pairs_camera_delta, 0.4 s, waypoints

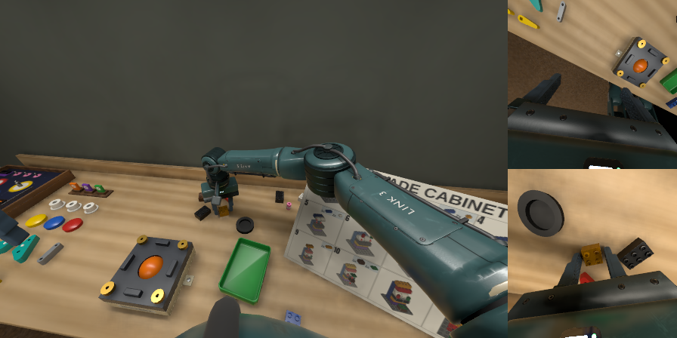R -108 143 613, 1 80 60, -95 19 -25, 42. L -435 111 265, 1 80 60, 99 -9 10, 110. Base. Camera 1349, 0 -80 -59

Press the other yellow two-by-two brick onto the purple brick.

R: position x=-1 y=+0 z=+0 rotation rx=+0.1 ry=+0.0 rz=+0.0 grip=-22 | base forward=+0 left=+0 turn_left=+0.0
